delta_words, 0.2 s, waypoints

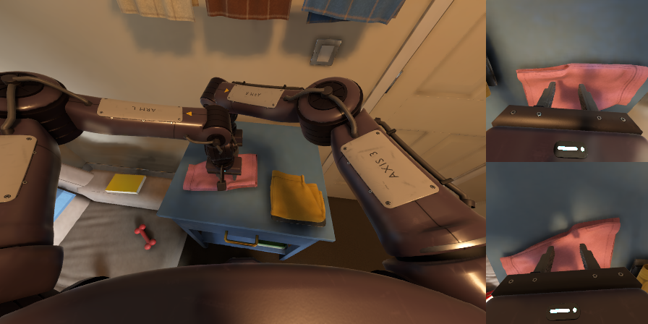R -57 524 435, 0 100 0, 100 0 -4, 50. L -59 524 324, 1 99 17, -100 0 7, 45. Base. Camera 584, 0 80 60, 100 0 0

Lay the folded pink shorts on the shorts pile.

R down 6 near 1 tipaway 0 open 13 L down 6 tipaway 0 open 15 B500500500
